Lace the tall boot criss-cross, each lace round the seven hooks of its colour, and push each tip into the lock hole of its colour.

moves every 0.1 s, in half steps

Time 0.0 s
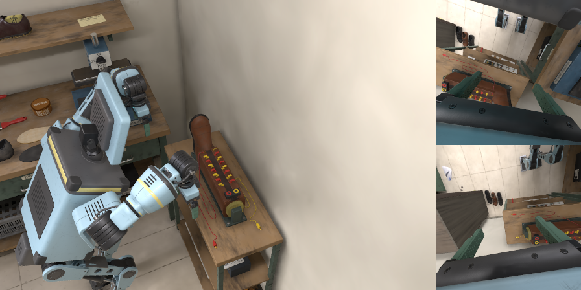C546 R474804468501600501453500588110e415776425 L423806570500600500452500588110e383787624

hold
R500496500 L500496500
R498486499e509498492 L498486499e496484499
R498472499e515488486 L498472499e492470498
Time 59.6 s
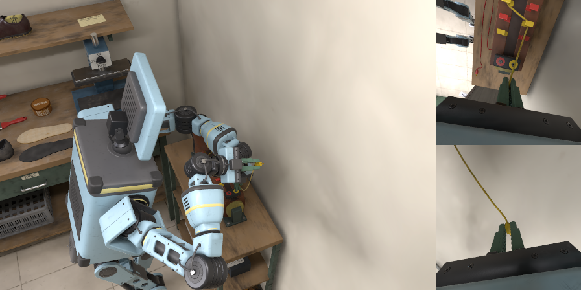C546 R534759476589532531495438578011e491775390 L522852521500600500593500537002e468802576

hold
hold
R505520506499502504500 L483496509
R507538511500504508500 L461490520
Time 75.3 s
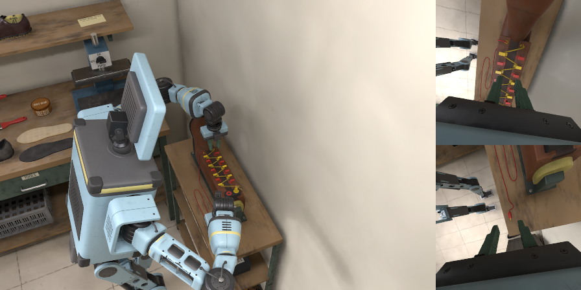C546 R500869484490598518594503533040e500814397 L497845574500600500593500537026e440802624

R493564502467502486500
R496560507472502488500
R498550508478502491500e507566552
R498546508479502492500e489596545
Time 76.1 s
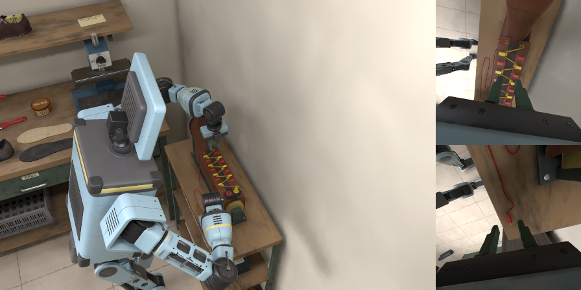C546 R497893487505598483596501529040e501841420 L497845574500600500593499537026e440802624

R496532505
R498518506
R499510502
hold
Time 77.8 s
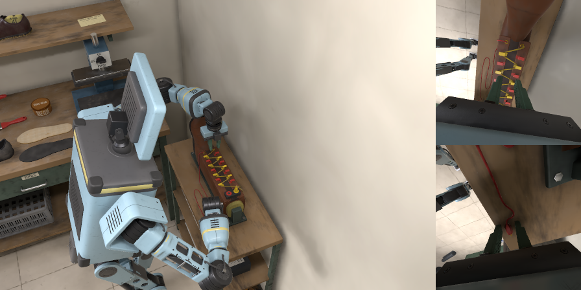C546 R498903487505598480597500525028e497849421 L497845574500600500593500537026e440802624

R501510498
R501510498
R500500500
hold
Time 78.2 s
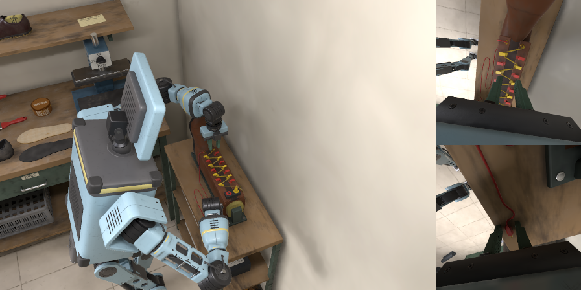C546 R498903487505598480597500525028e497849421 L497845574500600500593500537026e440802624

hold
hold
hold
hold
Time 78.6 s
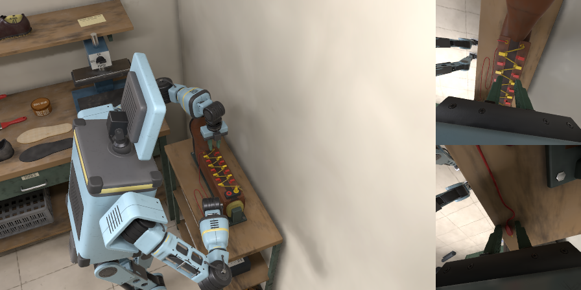C546 R498903487505598480597500525028e497849421 L497845574500600500593500537026e440802624

R503500497500500500495
R504500495502500501472
hold
hold
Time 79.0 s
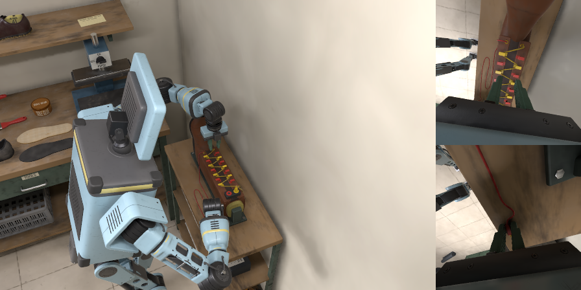C546 R498903487505598481597500525012e497848420 L497845574500600500593500537026e440802624

hold
R500498500 L500500500500500500504
R501490498 L495504503
R502478499 L486510504
R505456497502496499500 L476518510
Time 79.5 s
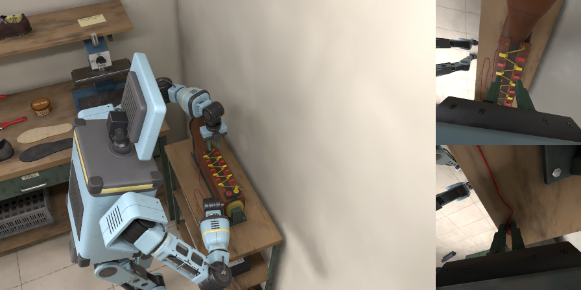C546 R498901486505598481597500525012e497848420 L496846575500600500593500537030e439802625

R509436492505490497500 L466524515
R516418488507484496500 L455532518
R522406483510480495500e518448468 L450536521
R525402480511478493500e516442461 L450538521
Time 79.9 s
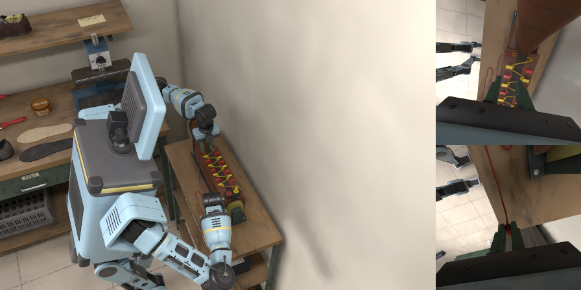C546 R502884484510599487594495535012e500840414 L487853579500600500593499537030e431806631

R527400479513476491500e511440457 L453538519
R527402481513476491500 L463538514499500502500
R527400481512476493500 L474536511
R529400479512476493500 L486534506
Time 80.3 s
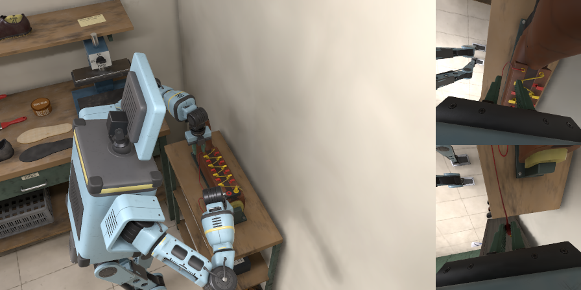C546 R507861479518598500585485550012e502827405 L479861582500600500593500537030e423810635

R529402479513476491500 L493534502
R527400481515476492500 L498530501
R527400481515476492500 L499524502
R524400482512478489500 L500518500
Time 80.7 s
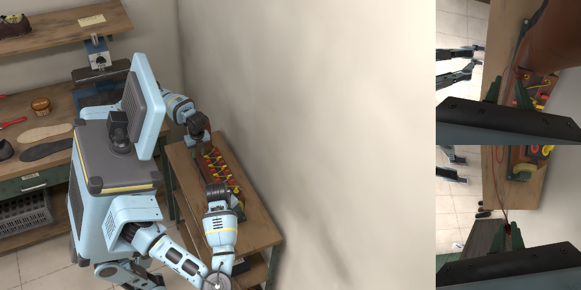C546 R513839475523596514573473563012e499816396 L478867582500600500593500537030e422813635

R522400483511480484500e489452474 L502512501
R519398485510484480500
R517394484509486476500e489450480
R513394485508488473500e489448482
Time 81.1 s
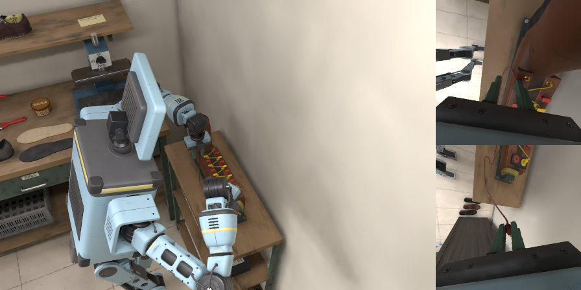C546 R517816471534591525559459569012e497805391 L478869582500600500593500537030e422814635

R510394486509490471500e492456491
R512390489509490469500e497464497
R512392489509490471500e495464494
R510390486509490471500e490456493 L500500500
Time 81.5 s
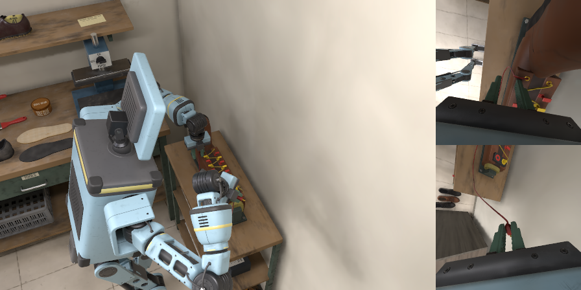C546 R519792468551579534542443570012e495796389 L478869582500600500593500537030e422814635

R510390486509490469500e492462498
R510390488509490469500e501472504
R510390488509490469500e502470509
R510392488509490469500
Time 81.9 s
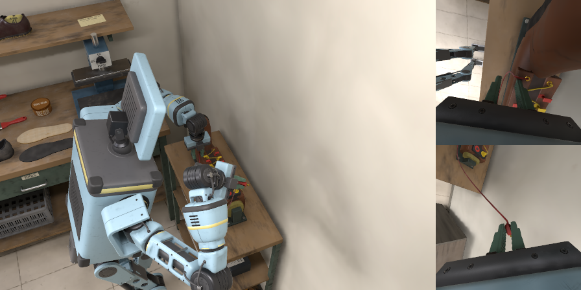C546 R521768465564564542523431569012e495789390 L478869582500600500593500537030e422814635

R508388488509492469500
R510390488507492469500
R511392491508494467500
R510396495506496466500
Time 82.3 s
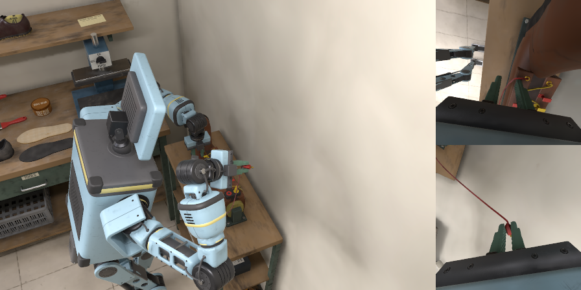C546 R523744463574545550501425566012e496783393 L478869582500600500593500537030e422814635

R509396497504500464500
R511398499504502464500
R511398499504502464500e501466519
R511400499505502462500e499470516
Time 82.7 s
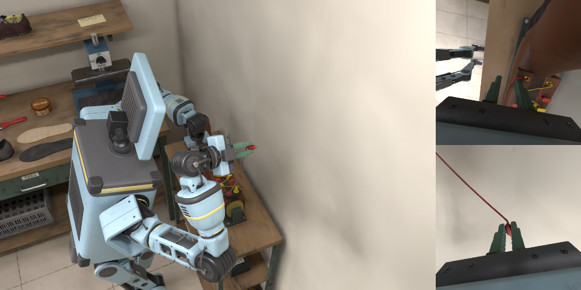C546 R525721462583522551481425564012e498775399 L478869582500600500593500537030e422814635

R509400498505502462500e499472516
R508398500505502462500
R509396498505502462500
R509398498504502464500
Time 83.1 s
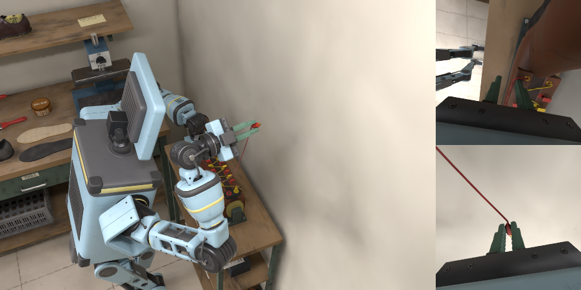C546 R527699461587497550462432562012e498769403 L478869582500600500593500537030e422814635

R506402500504502464500
R504410499504502466500
R504424499504500472500
R502448499504500480500 L504500501
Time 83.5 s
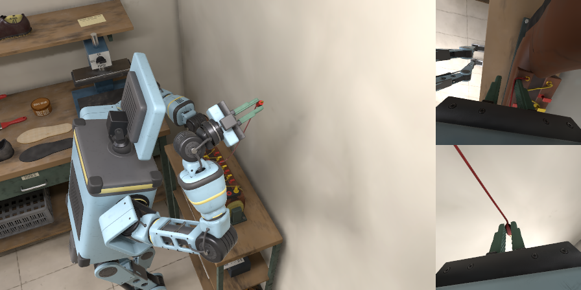C546 R528679461584475548447441561012e499764408 L478869582500600500593500537030e422814635

R502468499502500486500 L510498503
R500486500 L517490505
L522482509
R500500500 L522472509
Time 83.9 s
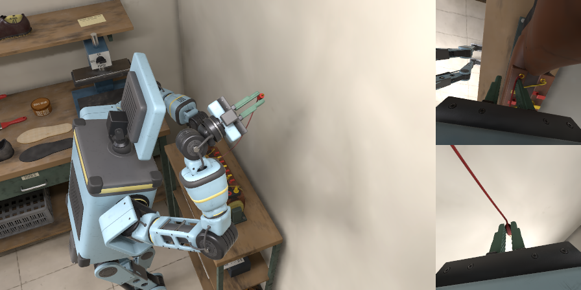C546 R528675461582470548444444561012e499763409 L481867584500600500593500537030e424813634

L519466508
L511478505
hold
L500500500
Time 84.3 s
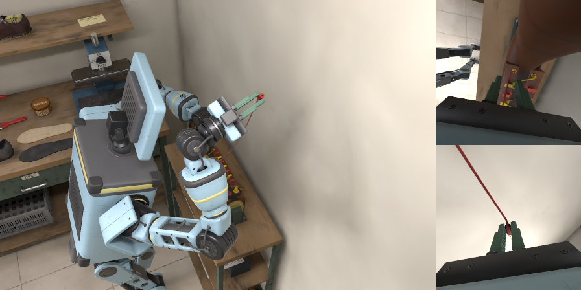C546 R528675461582470548444444561012e499763410 L484862585500600500593500537030e425811634

hold
hold
hold
hold
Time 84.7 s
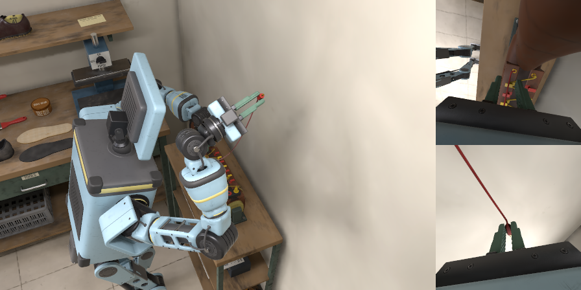C546 R528675461582470548444444561012e499763410 L484862585500600500593500537030e425811634

hold
hold
hold
hold
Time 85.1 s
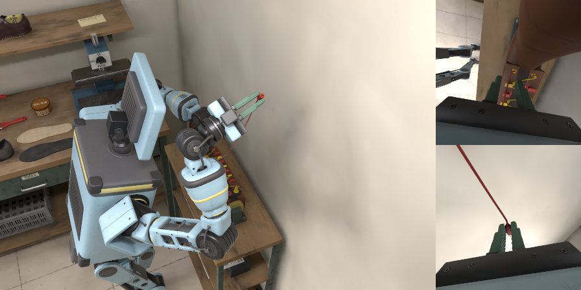C546 R528675461582470548444444561012e499763410 L484862585500600500593500537030e425811634

hold
hold
hold
hold
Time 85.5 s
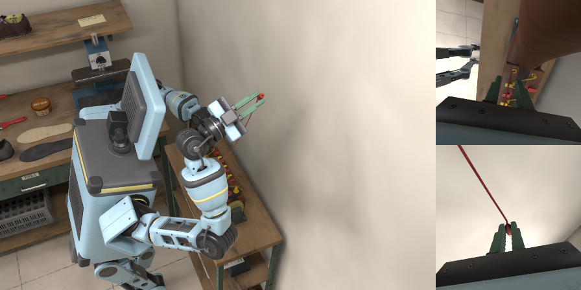C546 R528675461582470548444444561012e499763409 L484862585500600500593500537030e425811634

hold
hold
R501496498 L510500482500500500496
R501492496 L520498462e537496480
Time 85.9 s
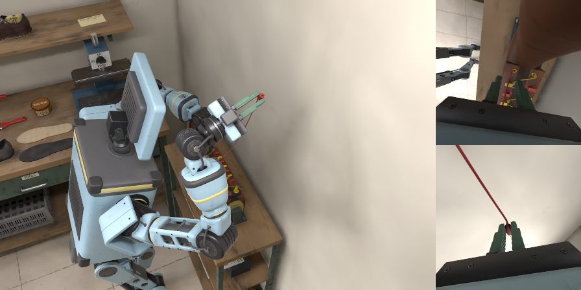C546 R528675461582470548444444561012e499763410 L485862583500600500593500537030e426811633

R504490495502500499500 L525490443e550492471
R504490495 L526478433
L525462428
R499498498 L522456432
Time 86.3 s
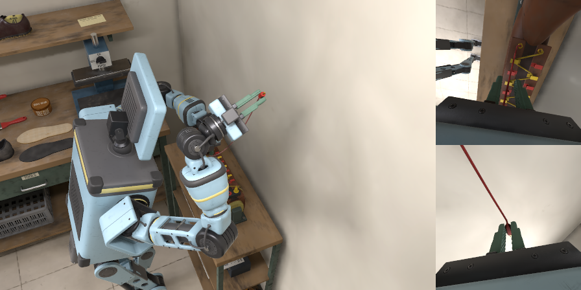C546 R529673460582469548443444560012e499762410 L490857570500600500593500537026e438809626

L520460441
L514470458
L508484479
L502494494
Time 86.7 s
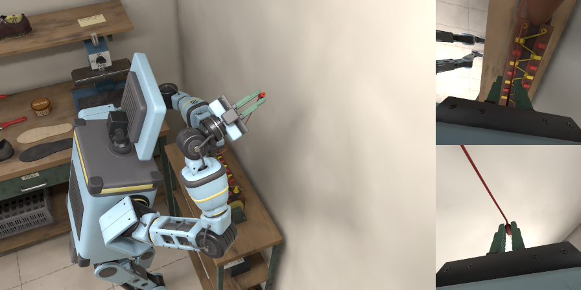C546 R529673460582469548444444560012e499762410 L493851560500600500593500537026e445806619

hold
L500500500500500500474
hold
hold
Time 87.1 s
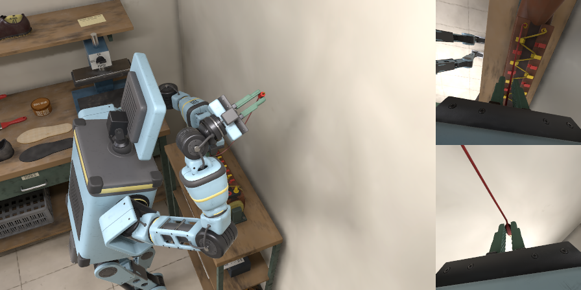C546 R529673460582469548444444560012e499762410 L493851560500600500593500538009e445806619

hold
R499502502
R498512508499502502500
R497522512
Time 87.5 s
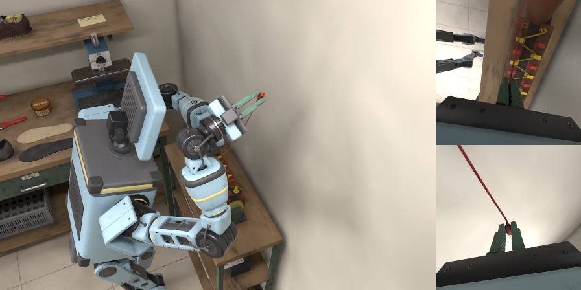C546 R528674461583469547444443561012e499763410 L493851560500600500593500537002e445806619

R497516510
R499506504
hold
hold
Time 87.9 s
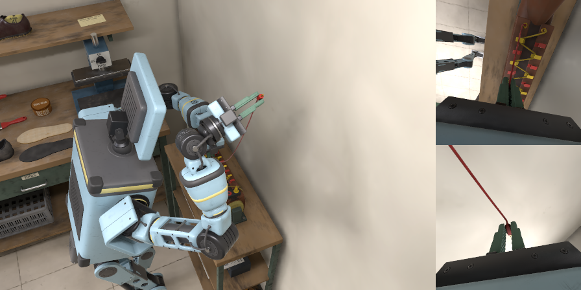C546 R528676462583470547445443561012e499764410 L493851560500600500593500537002e445806619

hold
hold
hold
hold
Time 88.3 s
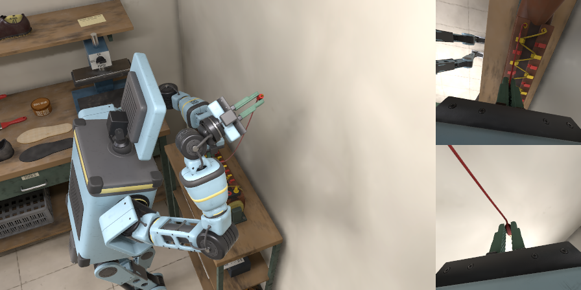C546 R528676462583470547445443561012e499764410 L493851560500600500593500537002e445806619

hold
hold
hold
hold
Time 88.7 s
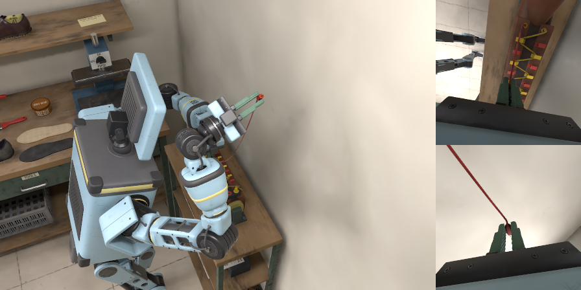C546 R528676462583470547445443561012e499764410 L493851560500600500593500538002e445806619

hold
hold
hold
hold
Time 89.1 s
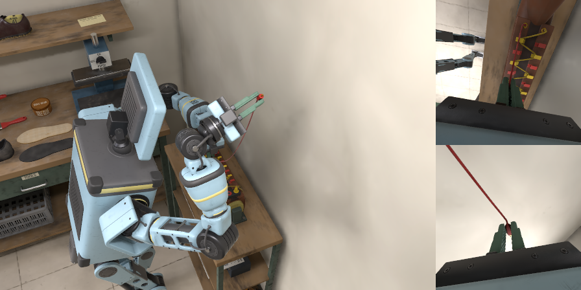C546 R528676462583470547445443561012e499764410 L493851560500600500593500537002e445806619

hold
hold
hold
hold
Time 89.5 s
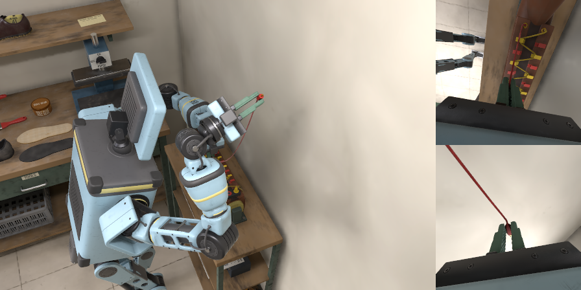C546 R528676462583470547445443561012e499764410 L493851560500600500593500537002e445806619

hold
hold
hold
hold
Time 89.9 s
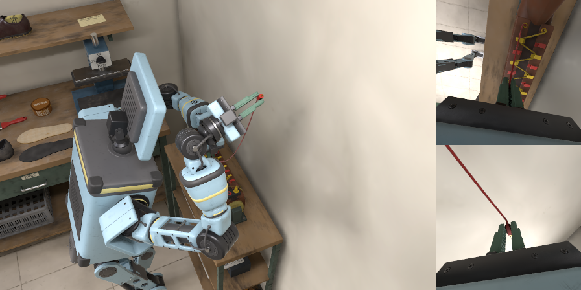C546 R528676462583470547445443561012e499764410 L493851560500600500593500537002e445806619

hold
hold
hold
hold
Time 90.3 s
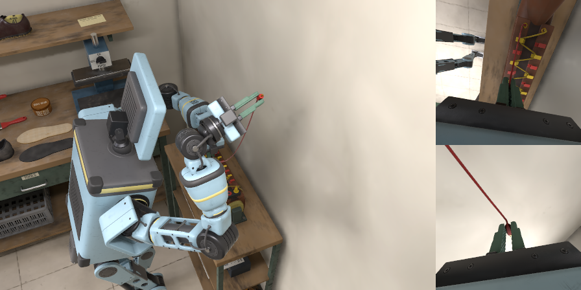C546 R528676462583470547445443561012e499764410 L493851560500600500593500537002e445806619

R503516503497500503500 L511498518
R508534509496500507500 L525494536
R511540512495502509500 L540488554
R509542511495502509500 L551486567
